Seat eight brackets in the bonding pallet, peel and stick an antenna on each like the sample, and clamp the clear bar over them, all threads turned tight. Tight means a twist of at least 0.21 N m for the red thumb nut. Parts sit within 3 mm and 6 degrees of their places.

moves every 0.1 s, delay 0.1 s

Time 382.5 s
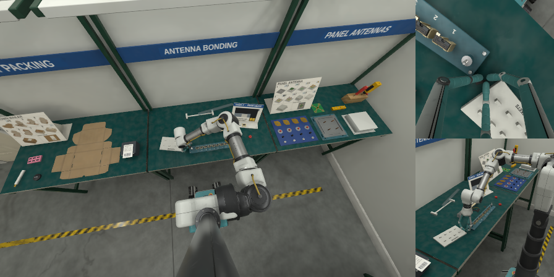C566 R454786355500600500404500472008t500489699i510505699m494508699e529660345

R500500493m497498500
Rm496498501
hold
hold
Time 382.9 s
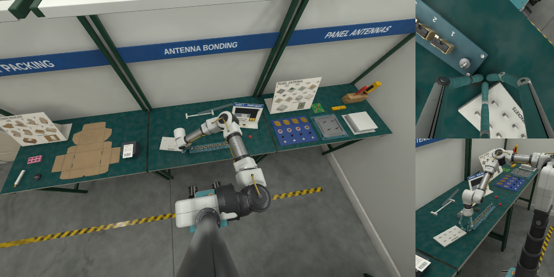C566 R454786353500600500405500469008t500489699i510505699m491505699e529660345

hold
R500496501500491499500t500501500i499499500m501500500
R501492503500482499500t500505498i495497498m506497498
R501491507500472500500t500510496i488493495m513492494e501494501
R501493509500465500500t500513495i484491493m516490493e501493500
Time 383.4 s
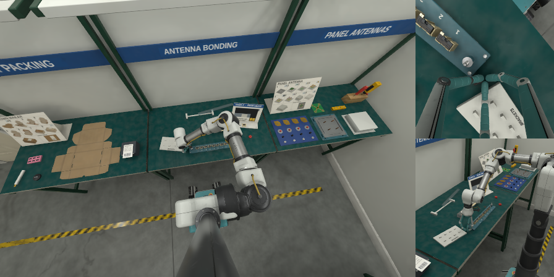C566 R454785353500600500409500460001t500493698i507503698m495504698e529660345

R502496510500461500500t500497502i502502502m496502502
R502498510500459500500t500499501i499500500m501499500
R502501509500461500500t500497502i503502502m497502502
R502502508500466500500
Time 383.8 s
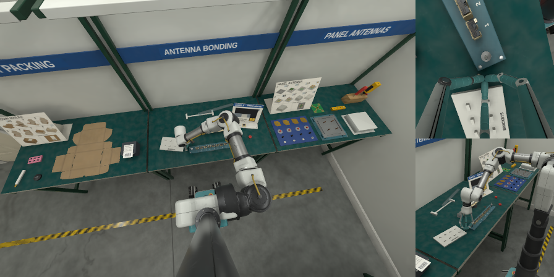C566 R455785357500600500432500426001t500492699i506503698m494503699e529659345

R502502505500476500500
hold
Rm499500500
hold
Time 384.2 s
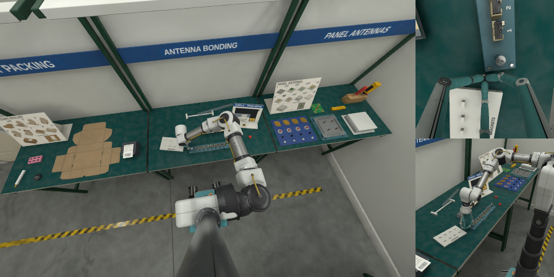C566 R455786358500600499453499412005t500491700i508504700m493504700e530660345

R499499499
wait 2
R499501499
R498502499
R498504499
R498504498501501500500
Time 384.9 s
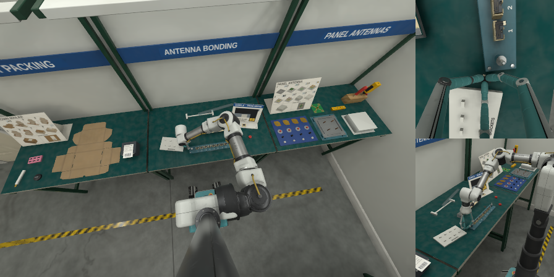C566 R455786359500600500454499411006t500491700i508504700m492504700e530661345

R499502497501507500500e497501500
R499501495501513500500
R499501493500517500500
R499501492500519500500m500501500
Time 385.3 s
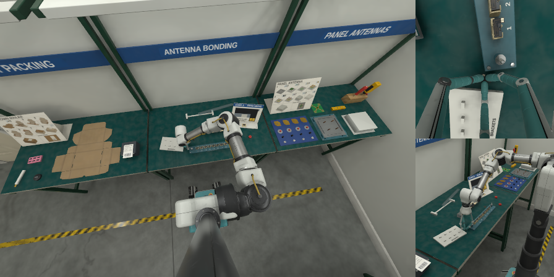C566 R455786358500600500449500414005t500491700i508504700m492504700e529660345

R499501491499519500500i500501500
R499501491499518500500
R499501491499517500500e498501500
R499501491500515499500t500500499
